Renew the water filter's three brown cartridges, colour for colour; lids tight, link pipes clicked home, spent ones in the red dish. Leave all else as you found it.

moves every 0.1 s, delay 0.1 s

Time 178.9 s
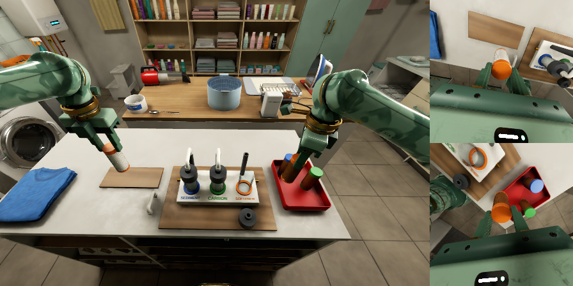C545 R562594325499600501549500587041e617558280 L424589329500600500600500500041e375534276 E500545

R558517488500511500500 L559500472
R547522490500509500500 L559499473
R535529492500507499500e510507471 L559500474
R519528496500504499500 L560501479
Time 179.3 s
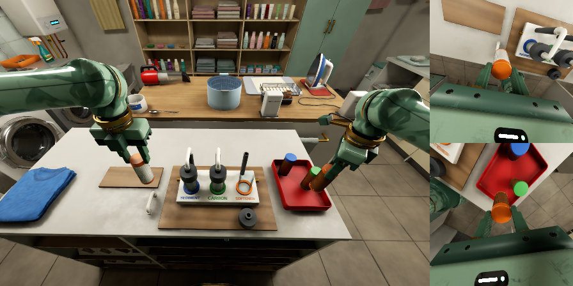C545 R585601320499600501562500579041e629558263 L448588317500600500600500500041e384528286 E500545

R507522498 L562501484
R500513500 L563501490e551494530
L563500494e556499527
L565499496
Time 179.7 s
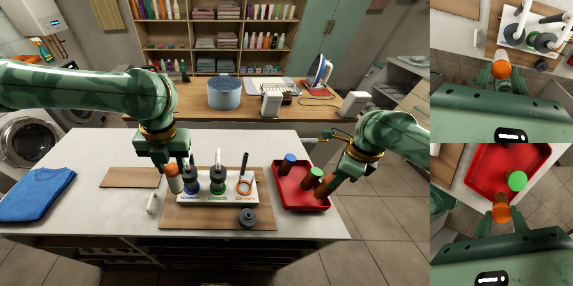C545 R590611320500600501565500576041e629562258 L473589311499600499600501500041e403524299 E500545

L565499498
R500499499 L565499498
L564500500
L558500512
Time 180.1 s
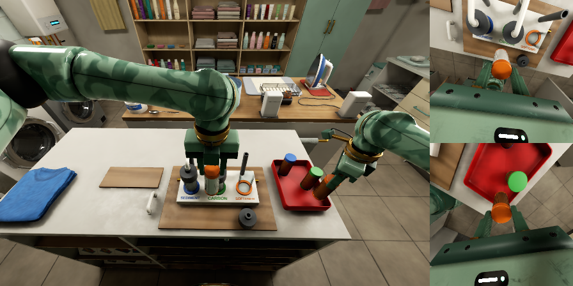C545 R590611320500600501565500576041e629562258 L499589310499600499600501500041e429523306 E500545

L549500525
L539500535
L530501538
L520503529
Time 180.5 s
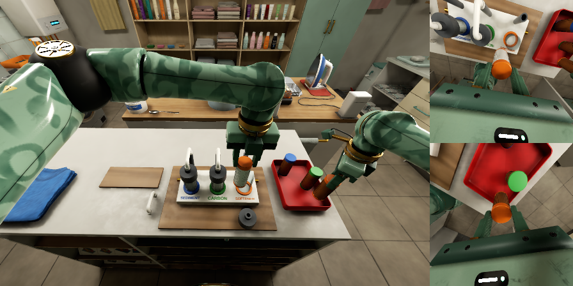C545 R590611320500600501565500576041e629562258 L520590320499600499600501500041e450526307 E500545

L511504516
L504503506
hold
L500500500
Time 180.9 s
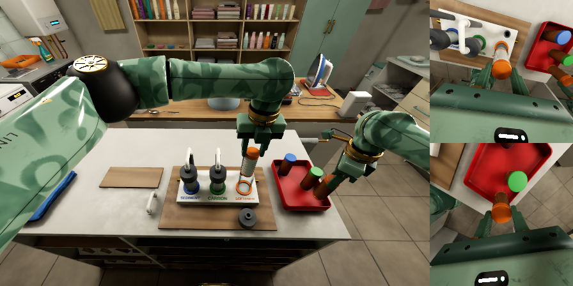C545 R590611320499600501565500576041e629562258 L525591328500600500600500500041e457529306 E500545

hold
hold
L501503498
L501507497
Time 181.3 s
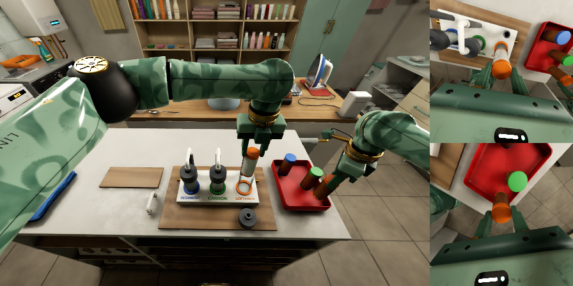C545 R590611320499600501565500576041e629562258 L526591328500600500600500500041e457529306 E500545

L501510497
L500509498
L500506499
hold
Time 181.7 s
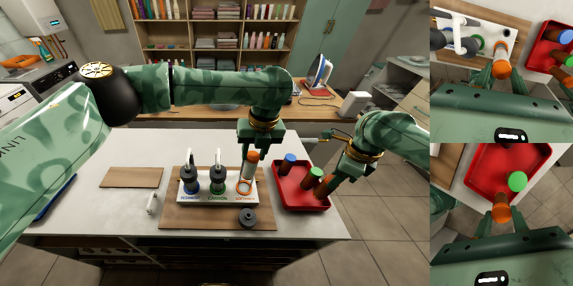C545 R590611320499600501565500576041e629562258 L526595327500600500600500500041e458531306 E500545

hold
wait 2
L499499500
L498499500
hold
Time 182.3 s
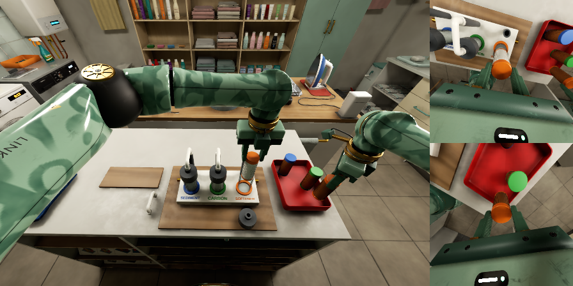C545 R590611320499600501565500576041e629562258 L526595328500600500600500500041e458532306 E500545

hold
hold
L500506499
L500514499
R498505501 L499525499
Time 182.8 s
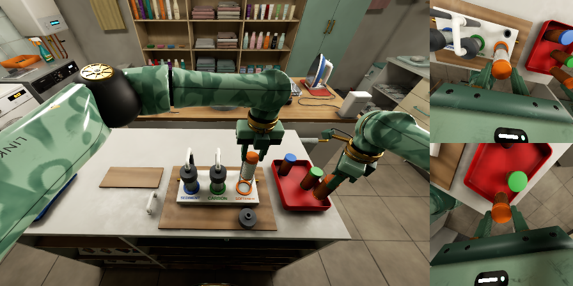C545 R590611320499600501565500576041e629562258 L526596328500600500600500500041e457532306 E500545

R497512501 L499532500
R497519500 L499536500
R499523500 L499533500
R500520499 L499524500
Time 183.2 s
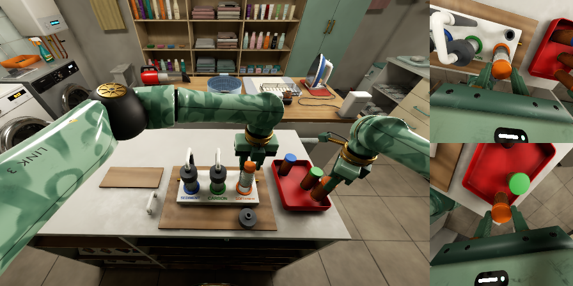C545 R589616320499600500565500576041e628565258 L526609328500600500600500500041e458540306 E500545

R500514499 L499515500
R499506499 L499507500
R499501500500500500513 L500502500500500500515
hold
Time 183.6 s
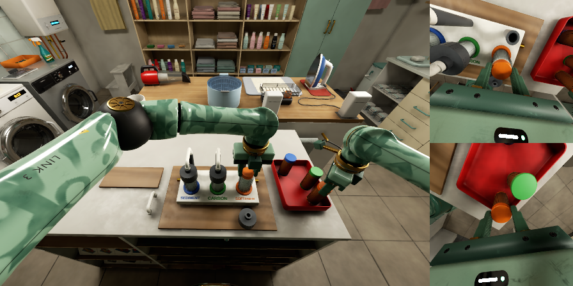C545 R589623320499600501565500576041e627568258 L525616328500600500600500500041e458545306 E500545

hold
hold
R500498499 L499498499
R500492499 L499490499
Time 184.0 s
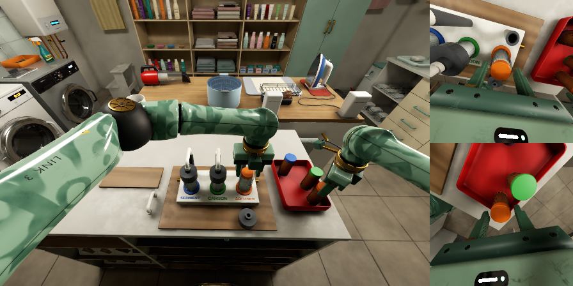C545 R589623320499600501565500576054e627568258 L526617328500600500600500500056e458545306 E500545

R499483499 L499479500
R494473498500499500500 L498463499
R486467496500496500503 L494453498500500500497
R471468492500492500500 L481457496
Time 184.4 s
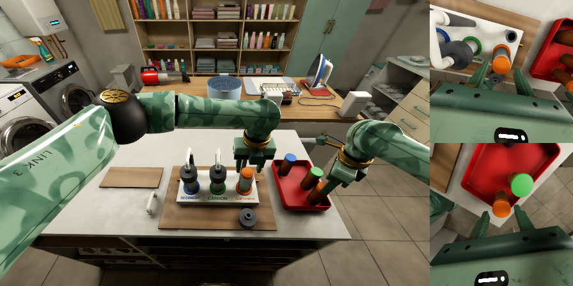C545 R588616320499600501564500577054e628565258 L525608328500600500600500500056e457540307 E500545

R456472489500489500500 L465470495500500500497
R447476487499487500500 L450485493e449490505
R444477486499486500504 L439494491500500500497
R445479485499486500500 L434500490
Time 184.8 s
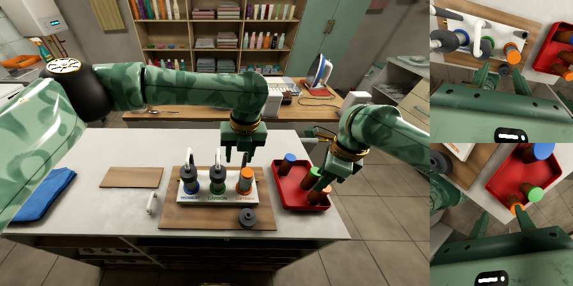C545 R572604315500600501552499585057e625563267 L512595326501600501600499500050e442531308 E500545

R445482484500486500500 L433500490499500501496
R446491485500486501500 L434500489
R448501485499486501504 L434500489499500501497
R451514486499487500500 L433501489
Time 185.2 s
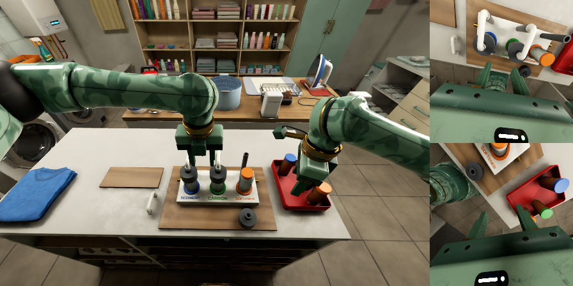C545 R550598309500600501534499594061e615561282 L486595321501600501600499500043e415529305 E500545

R454526487500488500500 L433501490499500501496
R461536488500490501500e466538508 L435502490
R469543490500492501500e471545496 L439505490
R479548492500494501500e479546485 L449515491
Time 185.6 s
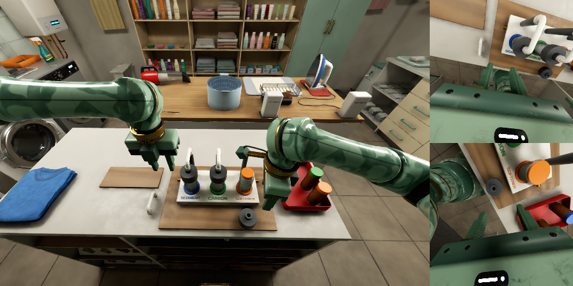C545 R532607303500600500517500598065e601571290 L459595317501600500600499500036e391530292 E500545

R488548495500496500500e485543478 L460527493
R496539497 L475541496
R500526499 L487552498
R501513500 L495559499
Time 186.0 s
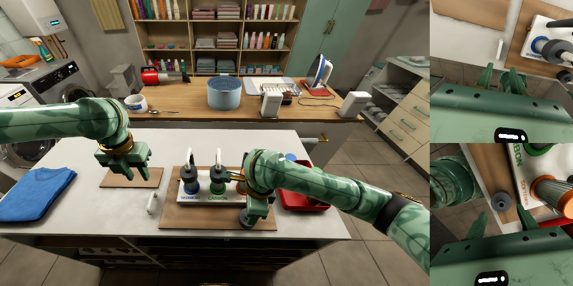C545 R525626301500600500511500599065e593588283 L442606314501600500600499500036e379538281 E500545

L498558499
L500546499
L500530499
L500514500
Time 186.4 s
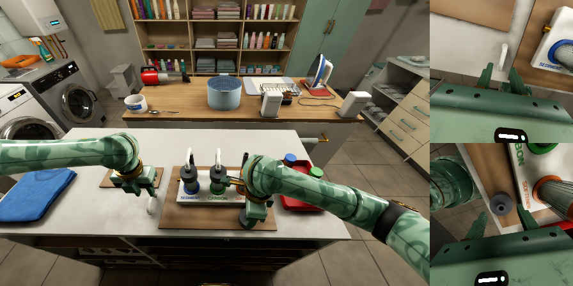C545 R525629301500600500511500599065e593590281 L441628314501600499600499500036e380550282 E500545

hold
hold
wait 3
L501500500
R500500500
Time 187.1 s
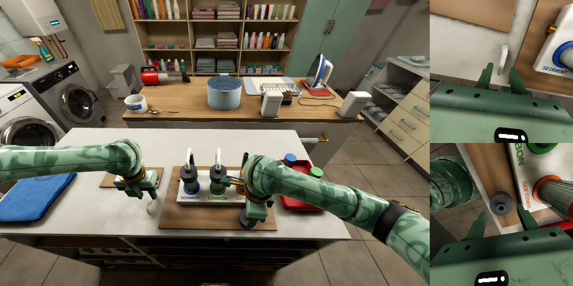C545 R525629301500600500511500599065e593590281 L440632314501600500600499500036e380552282 E500545

hold
hold
hold
R500506499
R500514499
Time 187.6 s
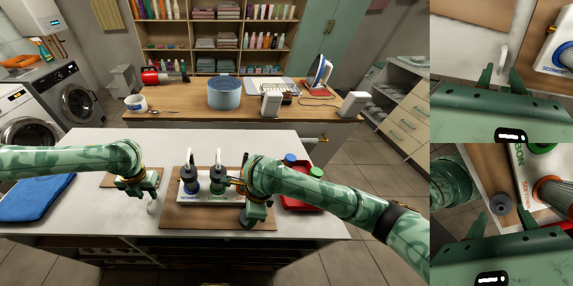C545 R525629301500600500511500599065e593590281 L441632314501600500600499500036e380552282 E500545

R500524499
R500530499
R500527499
R501519499e497513485
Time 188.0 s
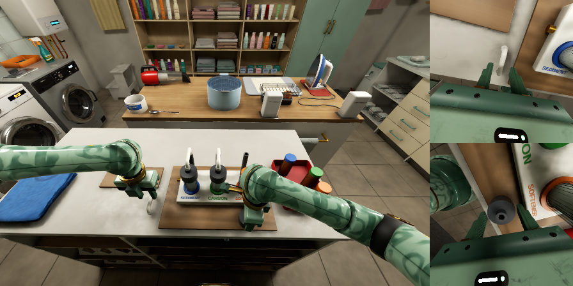C545 R525640301500600500512500599065e592596276 L441632314501600500600499500036e380552282 E500545

R500509499e498508491
R500503499501500500460
R500500500501500500460
R500500499500500500460
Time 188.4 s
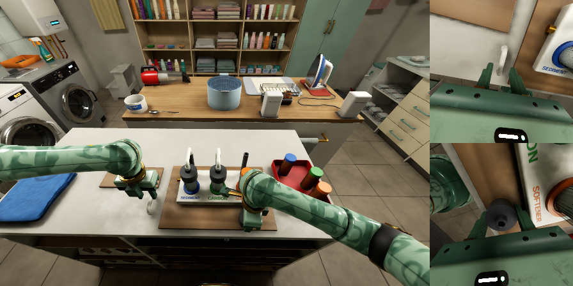C545 R525643301500600501512500599056e591599272 L441632314501600500600499500036e380552282 E500545

R500500500500500500490
R500498500500500500490
R500492500500500500490
R500482500
R500465500
R500451500
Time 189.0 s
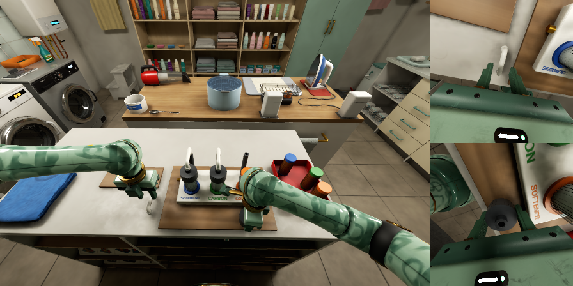C545 R525640301500600501511499599056e591597274 L441632314501600500600499500036e380552282 E500545

R500443501
R500441503
R500448509499496500500
R500459519499491500500
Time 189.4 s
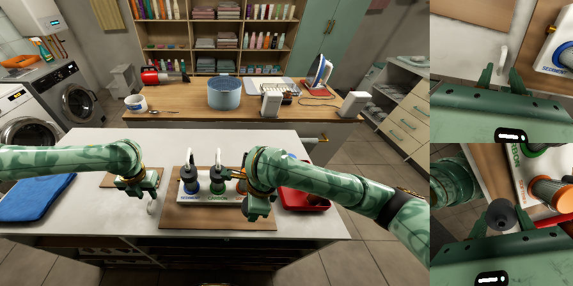C545 R525618302500600501511499599056e594582288 L441632314501600500600499500036e380552282 E500545

R500475535499483500500e491488512
R501490547500477500500
R501499550500475500500
R501502544501477500500
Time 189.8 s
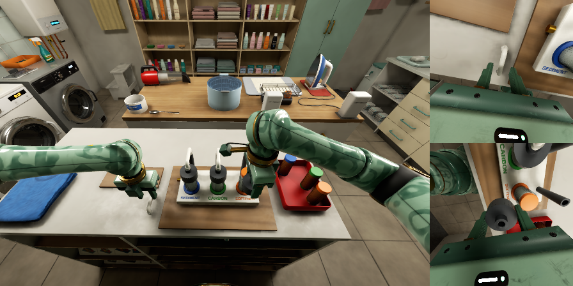C545 R525606315500600500488500599056e591574294 L441632314501600500600499500036e381552282 E500545

R501505530501482500500
R501508515501488500500
R501506505501493500500
hold
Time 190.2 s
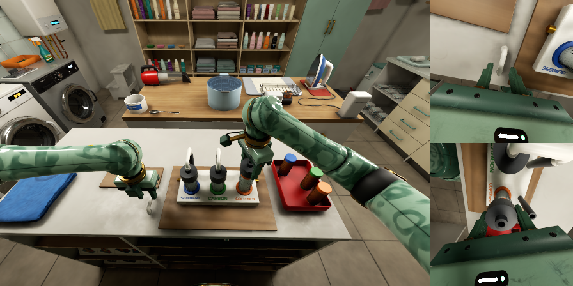C545 R525608328499600499463500593056e585579294 L441632314501600500600499500036e381552282 E500545

hold
hold
R499506499500496500500
R499513499500491500500
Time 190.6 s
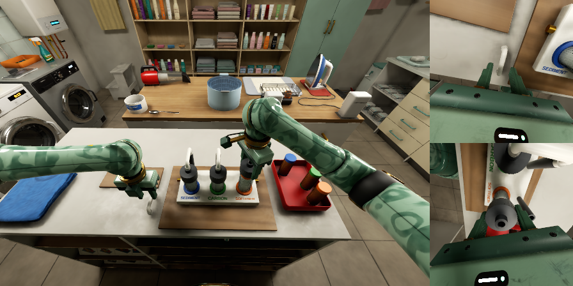C545 R525609328499600500460500592056e584580294 L441632314501600500600499500036e381552282 E500545

R500517499e491521489
R501516499e490522488
R500510499
R500503499501502500500
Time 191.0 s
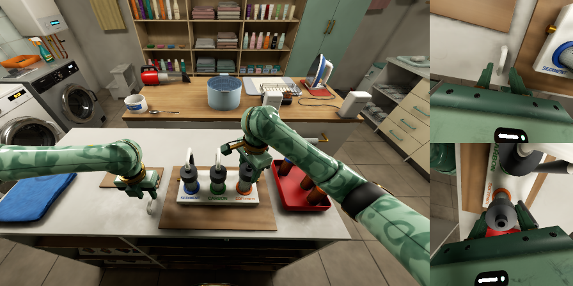C545 R525615328499600500453500588056e581587290 L441632314501600500600499500036e380552282 E500545

R500501499500516500500
R500501500500534499500
R500501500501549499500
R500501500501557500500
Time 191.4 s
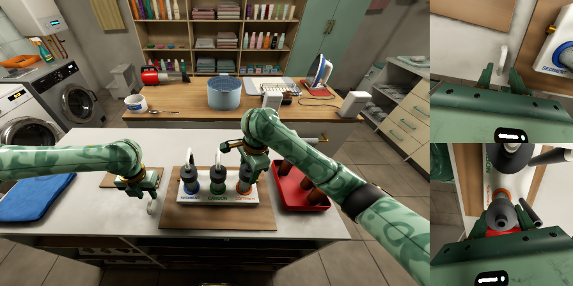C545 R525615328499600500475500597056e582586290 L441632314501600500600499500036e380552282 E500545

R500501500501560500500
R500501500501562499500
R500501500501562499500
R500501500501562499500
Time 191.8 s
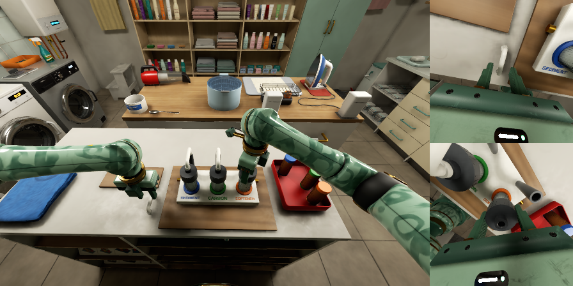C545 R525615328499600500556500583056e586579293 L441632314501600500600499500036e380552282 E500545

R500501500501562499500
R500501500501562499500e504488504
R500501500500561499500
R500501500500561500500
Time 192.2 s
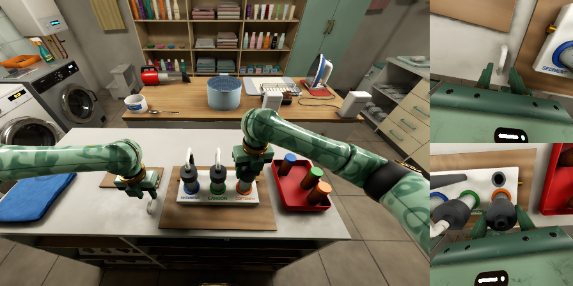C545 R525616328499600500600501507056e589573296 L441632314501600500600499500036e380552282 E500545

R500501500500562499500
R501501501500562499500e502489504
R501500501500561500500
R501500500501562500500
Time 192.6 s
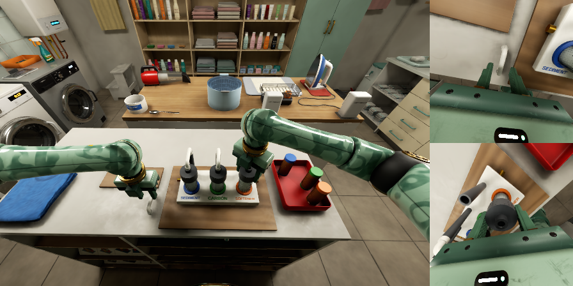C545 R525616328499600500568501427056e591568297 L441632314501600500600499500036e380552282 E500545

R501500500500562500500
R501500500500561500500
R501500500501561500500e501490503
R501500500500562500500
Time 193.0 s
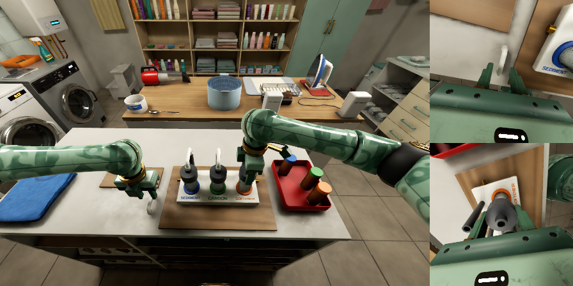C545 R525616328499600500486500401056e592562299 L441632314501600500600499500036e381552282 E500545

R501500500500562500500
R501500500501562500500
R501500500501562500500
R501500500500562500500e500491502
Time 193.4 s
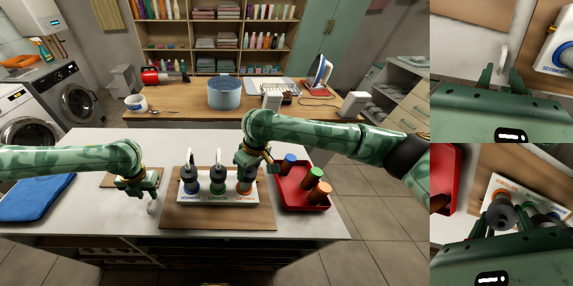C545 R525616328499600500414499449056e592558300 L441632314501600500600499500036e381552282 E500545

R501500500500561500500
R501500500501561500500
R500499500500561500500
R500499500500560500500
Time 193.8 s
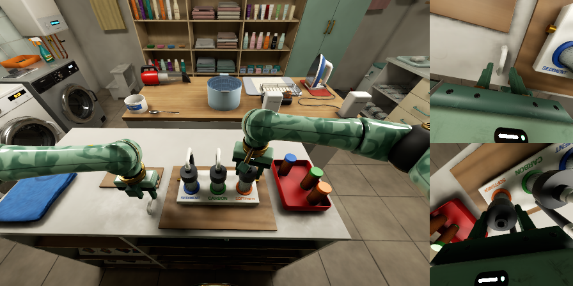C545 R525616328499600500407499536056e592553301 L441632314501600500600499500036e381552282 E500545

R500499500501554500500
R500499500500544500500e497487503
R500499501500526500500
hold
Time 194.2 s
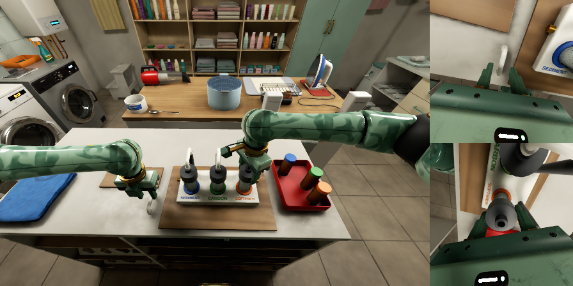C545 R525616328499600500458500591056e592548302 L441632314501600500600499500036e380552282 E500545

Re499495501
hold
hold
R500499501500500500512
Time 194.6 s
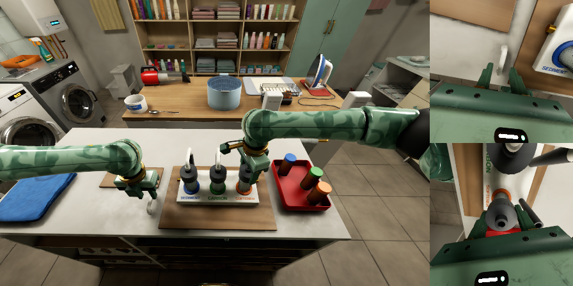C545 R525616328499600500466500594056e591546302 L441632314501600500600499500036e380552282 E500545

hold
R500499500
hold
R500500499501497500500
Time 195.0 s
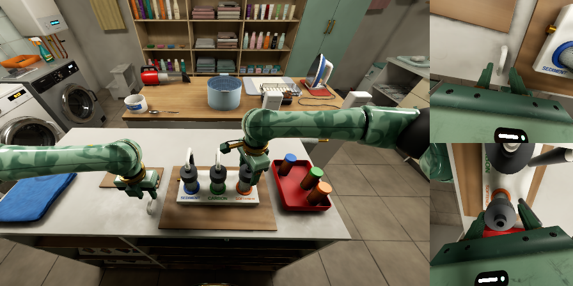C545 R525616328499600500466500594068e591546302 L441632314501600500600499500036e380552282 E500545

R500500499501484500500
R500500499500467500500
R500500499499453499500
R500500500500445499500
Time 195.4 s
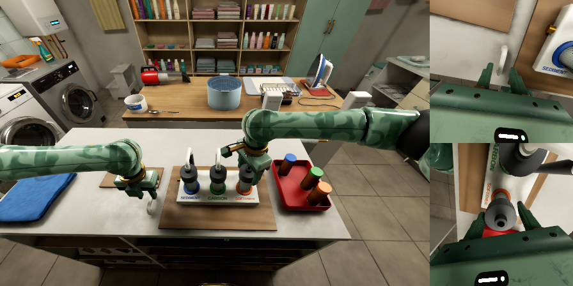C545 R525616328499600501445499583068e592547302 L441632314501600500600499500036e380552282 E500545

R500499500500441500500
R501499499500440500500
R500500499500440500500e501515497
R500500499500439499500
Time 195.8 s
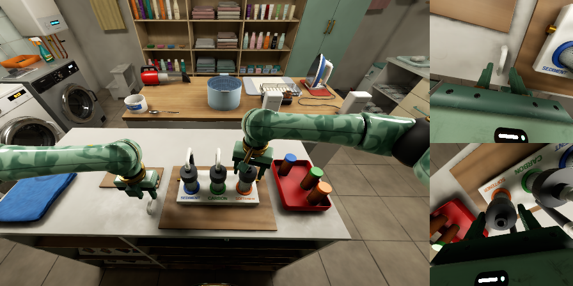C545 R525616328499600501401499516068e592551301 L441632314501600500600499500036e380552282 E500545

R500500500500440499500
R500500500499440500500
R500500500499440500500
R500500499500439500500
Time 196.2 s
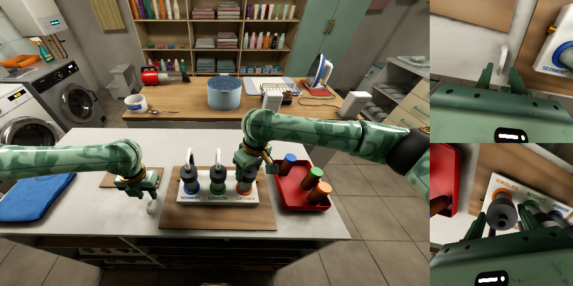C545 R525616328499600500425500434068e592556300 L441632314501600500600499500036e380552282 E500545

R500500499501439500500e498514497
R500500499500440499500
R500500499500440499500
R500500500500440500500
